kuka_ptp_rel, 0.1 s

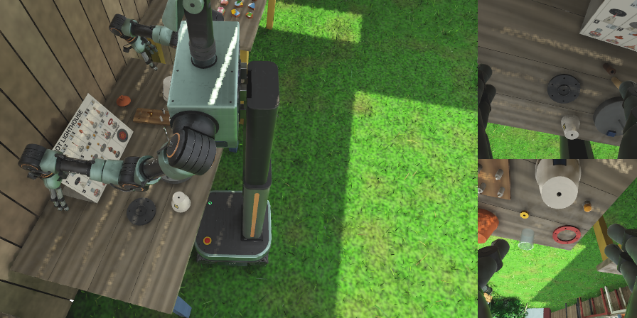R joints 23 38 60 21 -111 58, 400 -565 283, -43 -10 -90, 21 -98 0, 102, tips 0 -60 145, 12 59 147, -12 59 147. L joints 37 -10 67 -8 -104 94, 603 161 318, -1 0 -100, 0 -100 0, 126, tips 0 75 145, 12 -74 147, -12 -74 147. Torso joints 917. Base. Camera -43 661 1444, 1 -50 -87, -100 -2 0

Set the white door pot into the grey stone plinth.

R: PTP_REL {A1 0.65, A2 -0.49, A3 -0.62, A4 -0.81, A5 -0.05, A6 -0.15}
R: GRIP(101.8)
L: PTP_REL {A1 0.60, A2 0.35, A3 -1.29, A4 0.47, A5 0.55, A6 0.07}
SET_base({forward -0.6, left -0.5, turn_left -0.03})
